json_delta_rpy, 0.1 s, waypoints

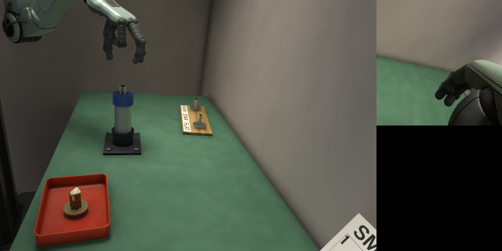R 347 -288 1070, 7 -8 -99, 66 -74 10, 83, tips 19 5 148, 30 107 150, 8 107 150, -14 49 79. Camera 208 -1134 1245, 36 84 -41, 93 -35 10

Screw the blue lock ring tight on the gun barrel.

{"done": true}
